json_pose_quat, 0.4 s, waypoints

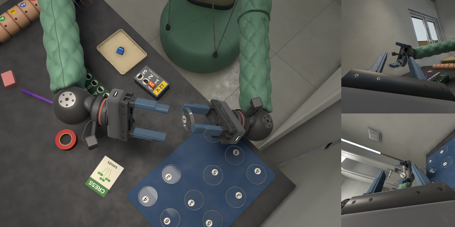R 899 -2 244, -4 100 1, 54 3 -84, 72. L 865 60 226, 27 -81 51, -75 -51 -42, 58. Camera 1072 61 881, -30 -7 -95, -24 97 0
{"right": {"position": [0.899, -0.002, 0.244], "rotation": [0.686, -0.670, -0.211, -0.190], "gripper": 0.072}, "left": {"position": [0.865, 0.060, 0.226], "rotation": [0.316, 0.315, -0.379, 0.811], "gripper": 0.058}}

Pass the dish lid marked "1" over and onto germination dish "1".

{"right": {"position": [0.877, 0.043, 0.230], "rotation": [0.690, -0.667, -0.227, -0.163]}, "left": {"gripper": 0.055}}
